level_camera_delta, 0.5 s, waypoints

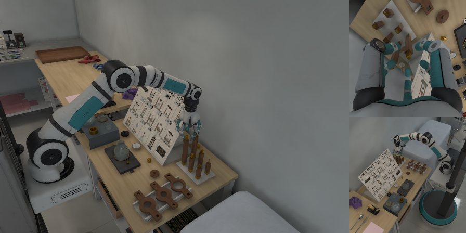R 118 757 1025, 0 100 0, -56 0 83, 63, tips 0 -39 147, 37 -12 147, 23 32 147, -23 32 147, -38 -13 147. Base. Camera 1012, 3 54 84, 100 -6 0

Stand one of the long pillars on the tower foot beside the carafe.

R499500512500498500501t500500500i501500500m500500500r500500500l500500500 B500500500
